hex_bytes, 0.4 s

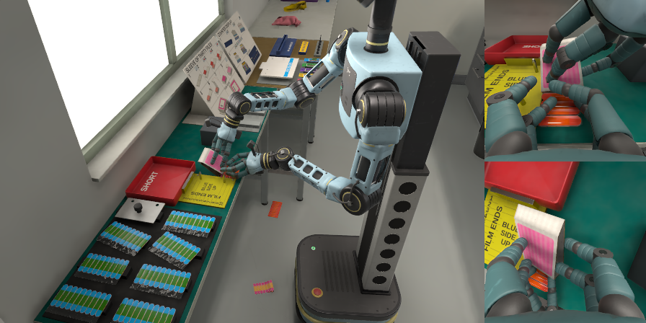R -124 829 1145, -42 89 -18, -12 15 98, 51, tips 19 -62 130, 19 5 129, -19 -9 121, -19 -63 131. L -76 844 1098, -92 30 25, 26 0 97, 19, tips 19 -14 117, 19 -49 131, -19 -21 131, -19 22 132. Base. Camera 1675, -2 60 80, 100 3 0

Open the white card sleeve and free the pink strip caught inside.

8007FC8008008008009408008008008008008008008008008008008008007FC801800800800D578008008008008008008008247F880079C7E4800800800
